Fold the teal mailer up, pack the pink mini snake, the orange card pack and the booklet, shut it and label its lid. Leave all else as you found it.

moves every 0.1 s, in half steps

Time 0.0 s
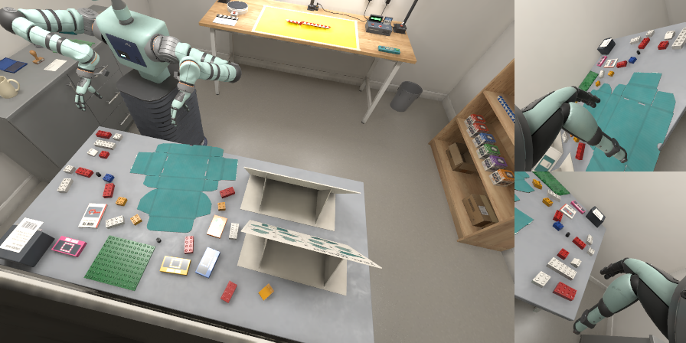C554 R319693476500600500457500410081t513490603i518589604m503590605e260625515 L430680447500600500543500590081t513510603i518411604m503411605e481669519

R499498502 L499496502
Lm500501500
Li498500500m500516499
Li496500500m500537488
Li496500500m501547468
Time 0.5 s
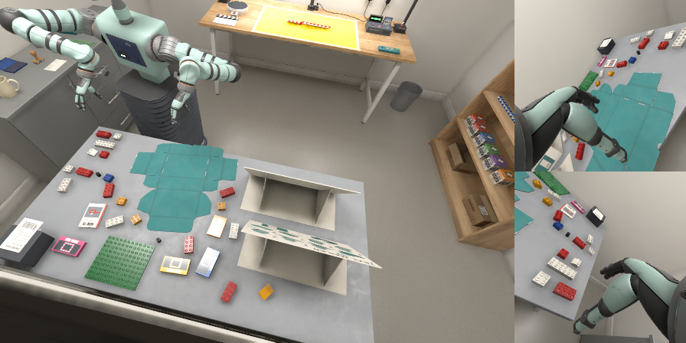C554 R318693475500600500457500410081t513490603i518589604m503590605e260625515 L430680447500600500543500590073t513510603i515411604m503437600e481668519

Li497500500m502536463
Lm501517472
hold
Lm500502494
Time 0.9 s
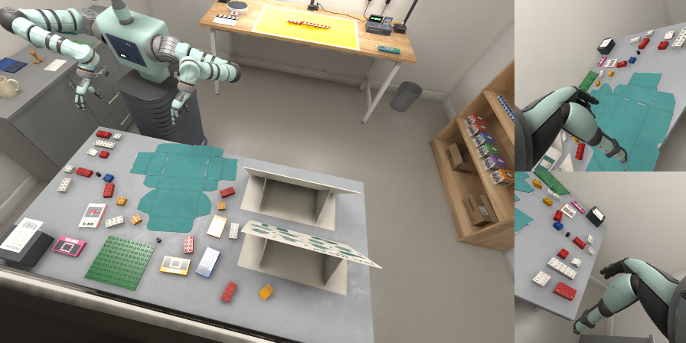C554 R319693475500600500457500410081t513490603i518589604m503590605e260625515 L430680447500600500543500590060t513510603i513411604m505464566e481669519

Lm500500496
hold
R502500506501500498500
R503504512507502496500e499504498
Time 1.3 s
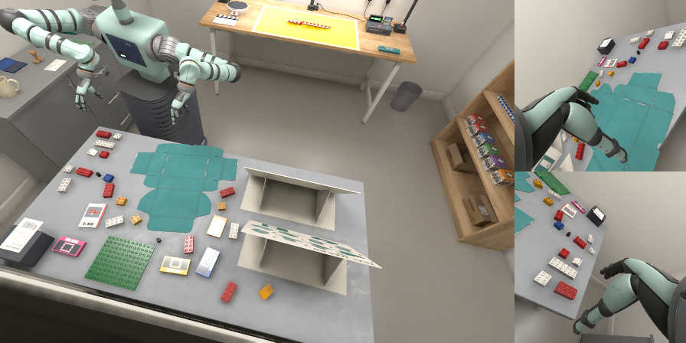C554 R319693476501600502457502410081t513490603i518589604m503590605e259625515 L430680447500600500543500590061t513511603i513411604m505463562e481669519

R505510519513504493500e500498500
R509514525518504489500e500500500
R514514529523506484500e498502501
R518518539526508481500e498502501
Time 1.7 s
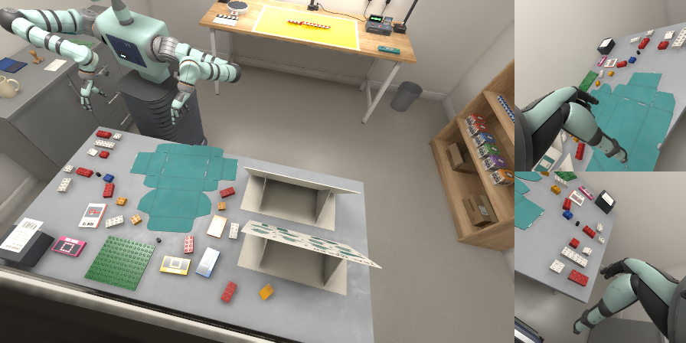C554 R322697482511598517454520413081t513490603i518589604m503590605e259625515 L430680447500600500543500590061t513511603i513411604m505463562e481669518

R524516543529510478500e496502501
R529514548535514474500e496500501
R536512551539518469500e496502501
R543504553542524464500e494504502
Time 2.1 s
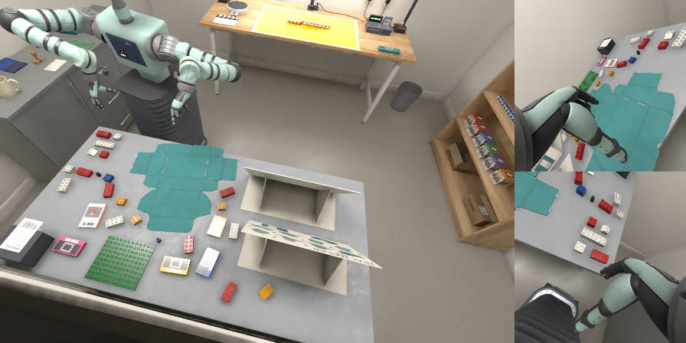C554 R330700493535585539452552429081t513490603i518589604m503590605e259625515 L430680447500600500543500590061t513511603i513411604m505463562e481668519

R551494553544530462500e494502502
R558482547547534459500e496508499
R564468539548542454500e496506501
R565460526550550454500e493502504
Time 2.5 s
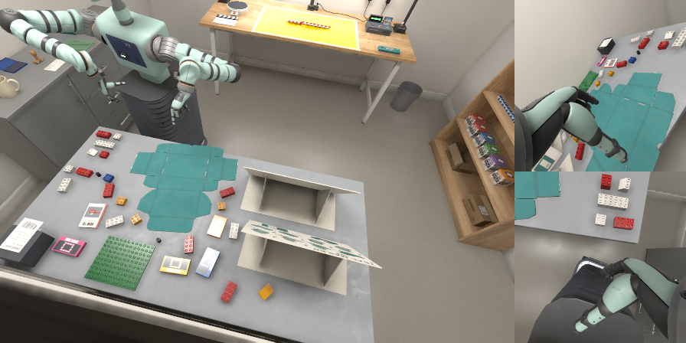C554 R345695503571552548460586468081t513490603i518589604m503590605e258626515 L430680447500600500543500590061t513511603i513411604m505463562e481669518

R567448509552556453500e493500504
R564440492552562453500e494508502
R558438470554568455500e490508503
R545436445555576459500e494508502
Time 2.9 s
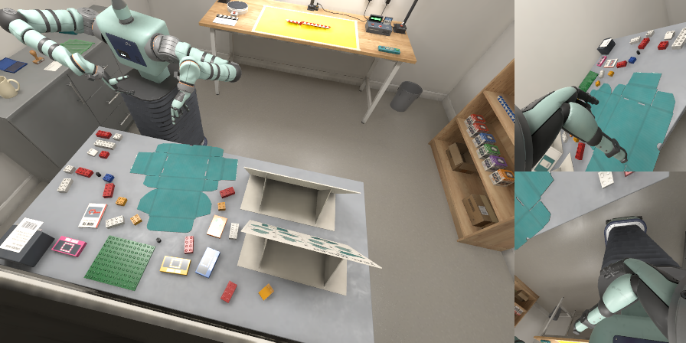C554 R360680497598508517489597520081t513490603i518589604m503590605e257626516 L430680447500600500543500590061t513511603i513411604m505463562e481668519

R530442426556580463500e494508502
R514452410557584464500e494508502
R498460397560588468500e490512503
R482466393565590464500e486524502
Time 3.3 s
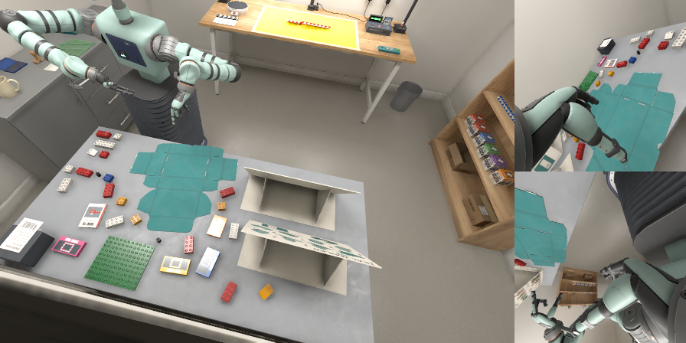C554 R362670474587490452537576553081t513490603i518589604m503590605e256627516 L430680447500600500543500590061t513511603i513411604m505463562e481668519

R469464388570592459500
R450466387575592454500
R426476385576592449500
R402496387575592454500e478576504
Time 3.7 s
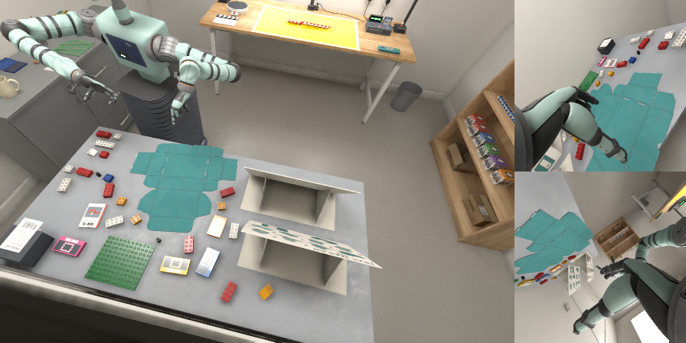C554 R347666446534512407590525536081t513490603i518589604m503590605e252637517 L430680447500600500543500590061t513511603i513411604m505463562e481668519

R384518398573590464500e485576504
R375542425576582474500e489570505
R379556455575570478500e491564506
R393562487575558478500e493558506
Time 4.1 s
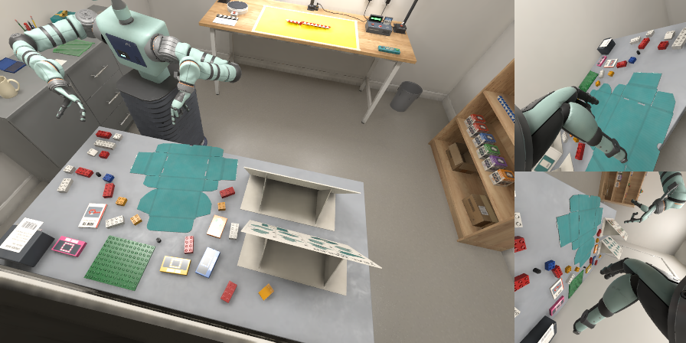C554 R320678432489562422599499486081t513490603i518589604m503590605e249652518 L430680447500600500543500590061t513511603i513411604m505463562e481668519

R409558509573546479500e496550507
R426552526567534480500e496546509
R442544538561524480500e498540509
R451536544555518481500e498536509
